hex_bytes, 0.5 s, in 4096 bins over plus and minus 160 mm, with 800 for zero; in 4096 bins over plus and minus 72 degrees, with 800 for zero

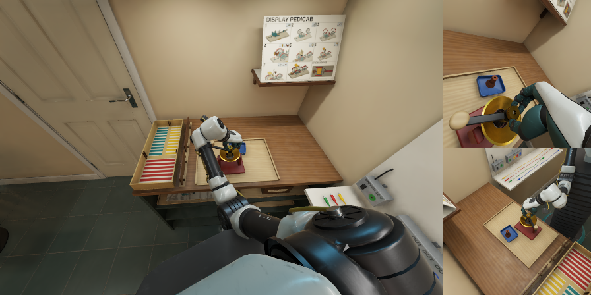R 44 553 498, 0 100 1, 80 -1 60, 18, tips 14 30 124, 24 66 126, 5 60 123, -10 41 57, -22 41 51. Camera 1551, 0 74 67, 100 0 0

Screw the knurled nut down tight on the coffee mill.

8228058097FE7FC79EA1E7746CE83081C8F88288028B38178027ED8297F67FA81F
